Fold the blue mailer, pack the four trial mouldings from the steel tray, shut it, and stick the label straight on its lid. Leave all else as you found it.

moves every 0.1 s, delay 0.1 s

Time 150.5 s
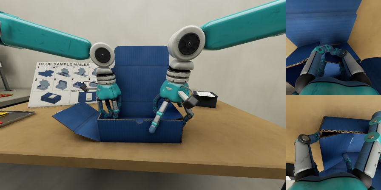C514 R521538323496599516426486566077t500456623i596500608m500546623r410500613e591469296 L468542336501599513433491574006t500497620i509500622m500478626r486500628e406474295 E500514

Rt500508499i496500503m500490499r497500497
R499500500499500500500t500509499i495500504m500489500r500500499
Rt500509499i495500504m500491500r502500502
Rt500510498i495500504m500492499r502500502
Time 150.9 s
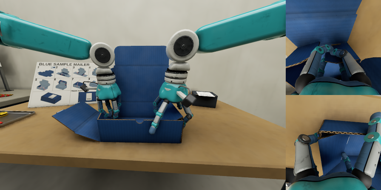C514 R521538323496599512425489566069t500457623i594500610m500539623r409500613e590470296 L468542336501599513433491574005t500497620i509500622m500478626r486500628e406474295 E500514

Rt500507499i495500504m500497500r503500502
Rt500507499i495500504r504500503
Rt500509499i495500504r502500502
R498501499498501497500t500515497i495500504m500491498r499500499
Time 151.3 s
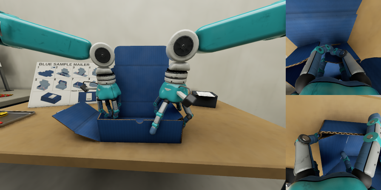C514 R521538322497599512425490566066t500458623i592500612m500538623r414500617e590470296 L468542336501599513433491574006t500497620i509500622m500478626r486500628e406474295 E500514

R498502496496501495500t500517495m500487497r497500498
R498502496496500496500t500517494i495500503m500486497
R499501498497500498500t500516493i495500503m500488497r499500499
R500501500t500516493i496500503m500491498r499500499
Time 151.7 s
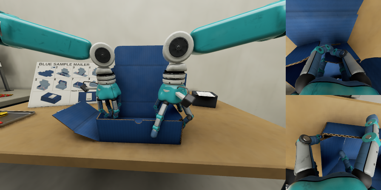C514 R521540320502600506425497566048t500466620i588500614m500527620r412500615e588470297 L468542337501599513433491574006t500497620i509500622m500478626r486500628e406474295 E500514

R500501499499500500500t500515493m500492498e499496500
R501500499499500500500t500514493m500493497r501500501e499497500
R500500499499500500500t500513493i496500503m500492496r503500502
R501501498499500500500t500512494m500492496r502500502
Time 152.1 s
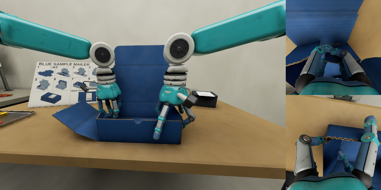C515 R522541319502600504424499565039t500471617i587500615m500523619r412500615e588470297 L468542337501599513433491574006t500497620i509500622m500478626r486500628e406474295 E500514

R501501498499500500500t500512493m500490493r501500500
R501500499498500500500t500518487i497500502m500484481r501500500
R501501499t500519484i497500502m500484481
R502502499499500500500r504500502
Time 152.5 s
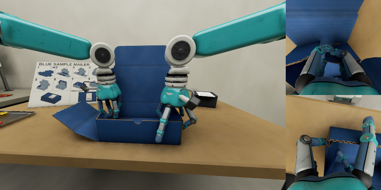C515 R523542318501600502423500564027t500477613i586500616m500518610r414500616e589471296 L468542337501599513433491574005t500497620i509500622m500478626r486500628e406474295 E500514

R502504498i496500502m500488490
R502505497499500499500m500487492r504500502
R502507495t500515489i496500502r503500502
R502508494t500519490i497500502m500482491
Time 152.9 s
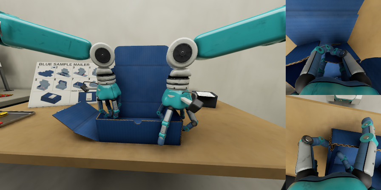C514 R524543317501600501423500563025t500480609i583500618m500518608r418500618e590472296 L468542337501599513433491574006t500497620i509500622m500479626r486500628e406474295 E500514

R502509494499500500500i496500502m500481490r503500502
R502509495t500515493i496500503m500482491r504500502
R501510495498501500500t500512494i495500503m500482489r504500502
R501510495498501499500t500509496i496500502m500484491r504500502
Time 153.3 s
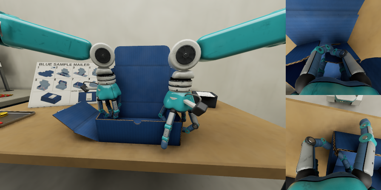C514 R525544316501600500422500563019t500486607i580500620m500518608r422500620e592472296 L468543337501599513433491574005t500497620i509500622m500479626r486500628e406474295 E500514

R502510495498500499500t500507497m500486492
Rt500506498m500487493
R502509497t500505499i497500501m500488495
R504507498t500504499m500490496
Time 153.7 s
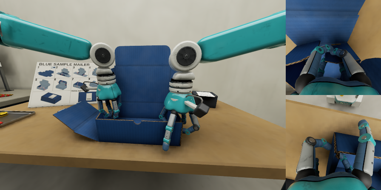C514 R525545315501600499422501562018t500486607i577500621m500517608r424500622e592473296 L468543337502599513434491574005t500497620i509500622m500479626r486500628e406474295 E500514

R505507498m500491497r501500500
R506507498t500503499m500492497
Rt500502500m500493498
Rt500501500m500494498
Rt500500501m500494499
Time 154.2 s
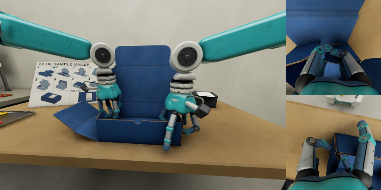C514 R526545315500600499422501562017t500487607i576500621m500518608r425500622e593473296 L469542337502599513434492574005t500497620i509500622m500479626r486500628e407474295 E500514

Rm500495499
Rt500499501
Rm500496499
Ri510500494r490500495
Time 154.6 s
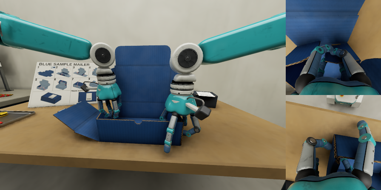C514 R526546314501600499422501562018t500487608i576500621m500519609r425500622e593473296 L469542337502599513434491574005t500497620i509500622m500479625r485500628e407474295 E500514

Ri517500489r482500489
Ri518500488r482500488
R503502500i514500490r484500488
Ri509500493
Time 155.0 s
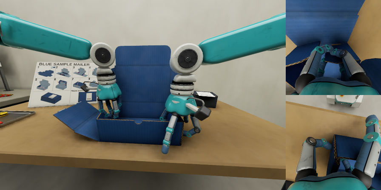C515 R526547314501600499422501562019t500487608i594500609m500519609r405500609e593474296 L469543337502599513434492574005t500498620i509500622m500479625r486500628e407474295 E500514

Ri504500497
Ri501500499
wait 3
R503506500
R502511500
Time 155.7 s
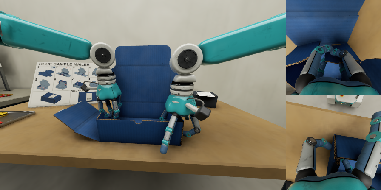C515 R526547314501600499422502562019t500487608i596500608m500519609r402500606e592474296 L469543337502599513434492574005t500497620i509500622m500479625r485500628e407474295 E500514

R502512500
R503512501
R503514502i501500499
R504514503i502500499
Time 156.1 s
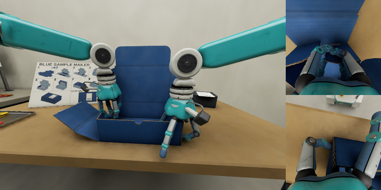C514 R525549314500600499421501562019t500486609i596500608m500518609r402500606e592476296 L469543337502599513434491574005t500498620i509500622m500479625r485500628e407474296 E500514

R504514503
Ri501500499
Ri497500502
hold
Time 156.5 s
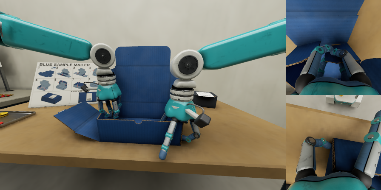C514 R525550314499600500421500561019t500485609i599500606m500518609r402500606e593476296 L469543337502599513434491574005t500497620i509500622m500479625r485500628e407474296 E500514

hold
hold
hold
Ri506500494
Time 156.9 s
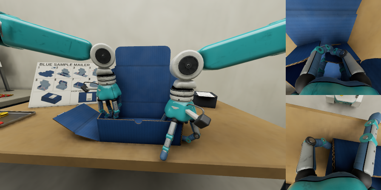C514 R525550314500600500421500562019t500485609i594500611m500517609r402500606e593476296 L469543337502599513434491574005t500498620i509500622m500479625r485500628e407474296 E500514

Lt500487490i492500496m500514494r515500494
Lt500498498i499500499m500503499r503500499
Ri505500495 Lt500502500i502500500m500499500r499500499
Lt500503500i503500500m500497500r498500499
Lt500504500i503500500m500496500r497500499
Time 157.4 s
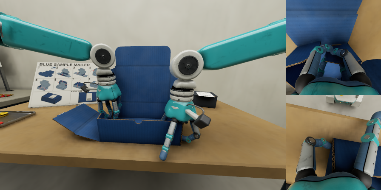C514 R525550314500600500421500562018t500485609i597500608m500517609r402500606e593476296 L468544336501599512434492575010t500500620i512500623m500477626r483500628e407475296 E500514

Lt500509500i505500500m500495499r495500498
Lt500521501i516500500m500488498r491500496
Lt500520502i518500500m500492498r495500496
Lt500512502i517500499m500497498r498500497
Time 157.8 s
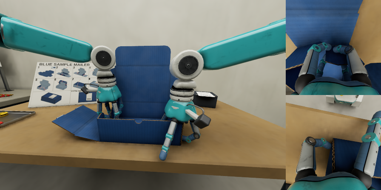C514 R525550314500600500421500562018t500485609i598500607m500516609r402500606e592476296 L468544336501599512434492575034t500517621i523500623m500469624r478500624e407475296 E500514

Lt500503502i509500500m500504500r502500499
Lt500499501i498500501m500507500
Lt500499501i492500501m500508500
Li490500501m500508500
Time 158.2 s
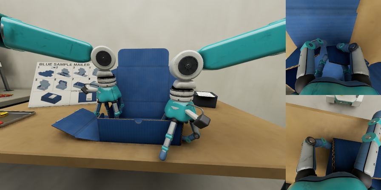C514 R526550314500600500422500562017t500485609i598500607m500516609r402500606e592476296 L468544336501599512434492575032t500520623i528500623m500474624r479500623e407475296 E500514

Li492500500
L500498501
L501493501
L501482501i497500500
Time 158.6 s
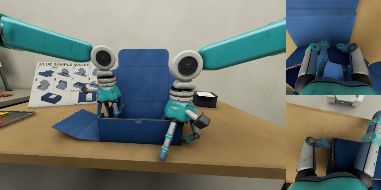C514 R526550314501600501422500562017t500485609i598500607m500516609r402500606e592476296 L469542336501599512434492575027t500520623i521500623m500480624r479500623e407474296 E500514

L500468500
L498458497499500500500
L494458489498499501500
L490462481497498501500i500500499
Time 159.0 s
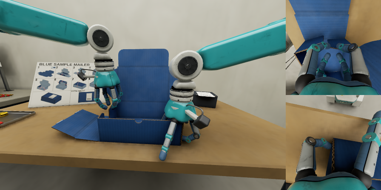C514 R526550314501600501422500562017t500485609i598500607m500516609r402500606e592476296 L467528334501599511434492574027t500520623i519500624m500480624r480500623e404466294 E500514

L486466475495498500500i501500500e482478489
L487473476495498500500i501500500
L493486487
hold
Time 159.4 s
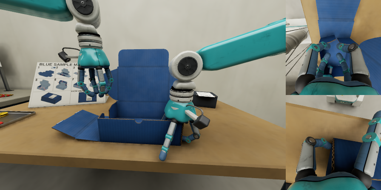C514 R526550314501600501422500562017t500486609i598500607m500516609r402500606e592476296 L463517324500600506432496573027t500520623i519500623m500480624r480500623e398459290 E500514

hold
hold
L500500501t500501500i502500500m500499500r499500500
Lt500510503i514500504m500490503r486500504
Lt500528505i538500504m500472505r463500504
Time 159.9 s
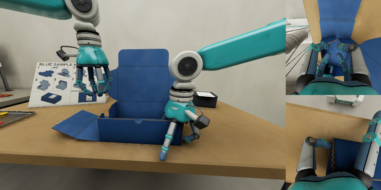C514 R526550314501600501422500562017t500486609i598500606m500516609r402500606e592476296 L463517324500600506432496573028t500520623i520500623m500479624r479500624e398459290 E500514

Lt500541502i557500496m500456501r444500496
Lt500540498i556500487m500457497r444500487
Lt500529495i544500482m500470495r456500482
Lt500515496
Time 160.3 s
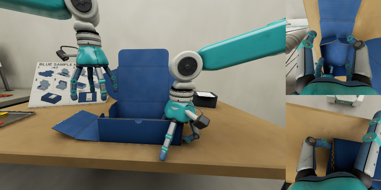C514 R526550314501600501422500562017t500486609i598500606m500515609r402500606e592476296 L463517324500600506432496573113t500563626i576500621m500437626r423500621e398459290 E500514

Li513500491m500494498r486500490
Li506500495
L494500502t500494499m500505499
L476500502499499500500t500488500m500512500
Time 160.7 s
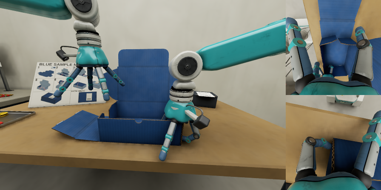C514 R526550314501600501422500562017t500486609i598500606m500515609r402500606e592476296 L462517325500600506432496573126t500572623i596500609m500429624r404500609e397459290 E500514

L458499503t500488500
L451499503498499500500t500490500m500510499
L451499503498498500500t500493499m500510499
L451500503498498501500t500495500m500510500e471499477
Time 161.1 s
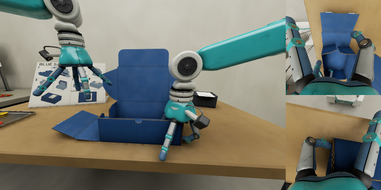C514 R526550314501600501422500562016t500486609i599500606m500515609r402500606e592476296 L442516325501600504430498571101t500557623i596500609m500443623r404500609e384460282 E500514

L450500503498499501500t500495500m500505500e475496477
L451499504498499500500t500494500m500505500
L452499504498498500500t500493500m500504500
L452502503t500498501i499500500m500510500r501500500
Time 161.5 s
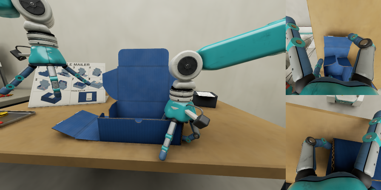C514 R526550314501600501422500562016t500486609i599500606m500515609r402500606e592476296 L424516326500600502429499570089t500552623i596500609m500449623r404500609e373459272 E500514

L455509503499498501500t500504500i500500499m500501500r500500499
L467524503t500499500i500500499m500501500r500500499
L481538503499499500500i501500499m500498500r499500499
L492546502t500488499i500500501m500517498r500500501
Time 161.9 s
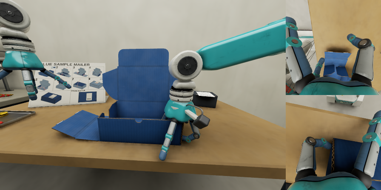C514 R526550314501600501422500562016t500486609i599500606m500515609r402500606e592476296 L406526326500600500427500569084t500550623i596500608m500453623r404500608e368464266 E500514

L498548501t500500499i501500500m500499500r499500500e501518506
L501549501t500501500m500497500e502516506
L501543501t500503500
L500525501
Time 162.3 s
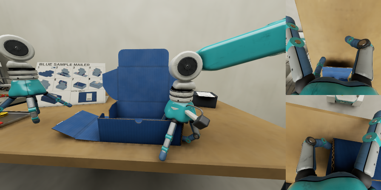C514 R526550314501600501422500562016t500486609i599500606m500515609r402500606e592476296 L406546326500600500427500569081t500548623i597500608m500454623r403500608e369471269 E500514

hold
L501499501
hold
hold
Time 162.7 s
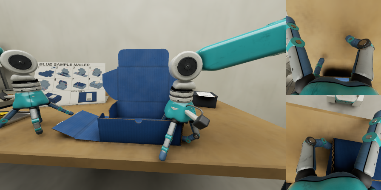C514 R526550314501600501422500562016t500486609i599500606m500515609r402500606e592476296 L406548326500600500427500569082t500548623i597500608m500452623r403500608e369472269 E500514

hold
hold
L500498502
hold
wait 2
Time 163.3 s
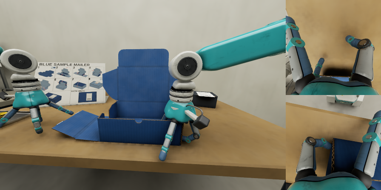C514 R526550314501600501422500562016t500486609i599500606m500515609r402500606e592476296 L405548326500600500427500568082t500548623i597500608m500452623r403500608e369472269 E500514

R504511502 L504477500
R504512502 L508455499499500501500
L516448496498501504500
R504512502 L524455491497501508500
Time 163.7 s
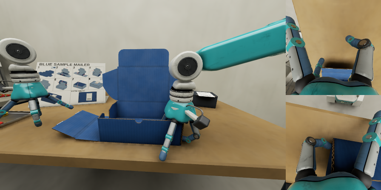C514 R526551314501600501422500562016t500486609i599500606m500515609r402500606e592476296 L408536326499600500427499569082t500548623i597500608m500452623r403500608e369466269 E500514

L533466486496502513500
L540477481494502516500e529485527
L543482479494502518500
L544483479494503519500
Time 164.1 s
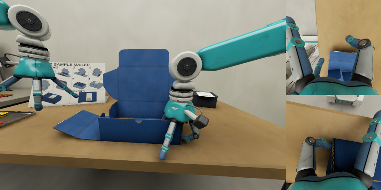C514 R526551315501600501422500562016t500486609i599500606m500515609r402500606e592476296 L424521317476597493431488571082t500548623i597500608m500452623r403500608e380460279 E500514

L544486478493503518500e550485531
L543491479494502517500e557476526
L534510484495502514500e551486521
L524529490497501509500e539507518
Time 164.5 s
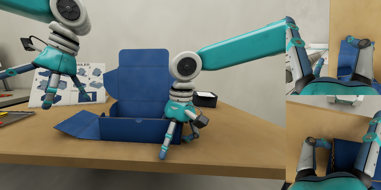C514 R526550315501600501422500562016t500486609i599500606m500516609r402500606e592476296 L441519308452587486438478575082t500548623i597500608m500452623r403500608e402453290 E500514

R503512499 L512533495498501504500e520516512
L506525499
L511513503
L518505505
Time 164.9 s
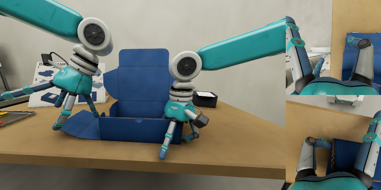C514 R526550315501600500422501563016t500486609i599500606m500515609r402500606e592476296 L446530307449584485440477576082t500548623i597500608m500452623r403500608e410458294 E500514

L521500505
L520499502r501500500
L520499499
L521499495r499500499
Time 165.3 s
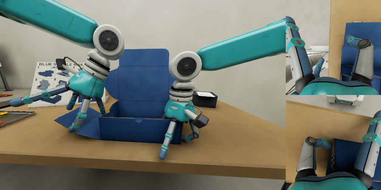C514 R526550315501600500422501563016t500486609i599500606m500515609r402500606e592476296 L454530308449585485440477576082t500547623i597500608m500452623r406500610e417460296 E500514

L519500492r497500498
L516500489
L513499488r499500499
L510499489r499500499
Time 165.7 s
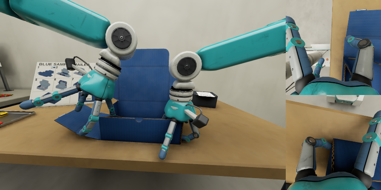C514 R526550315501600500422501563016t500486609i599500606m500515609r402500606e592476296 L461530304449585485439477576082t500547623i597500608m500452623r403500608e422460297 E500514

L506499492r501500500
L503500495r501500501
Lr499500499
L499500500r501500501
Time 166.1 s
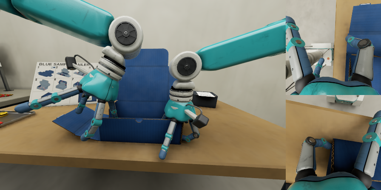C514 R526550315501600500422501562017t500485609i599500606m500515609r402500606e592476296 L463530301449585485439477576082t500547623i597500608m500452623r405500610e424460297 E500514

L495499507r501500500
L490499514r500500499e495498499
L484500517r500500499e489497498
L481500516r498500497
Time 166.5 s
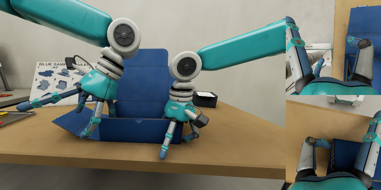C514 R526550315501600500422501562017t500485609i599500606m500515609r402500606e592476296 L460530305449585485440477576082t500547623i597500608m500452623r407500612e421459297 E500514

L479500511r495500495
L480498505r496500496
L484489503r496500497
L489479502e492480493
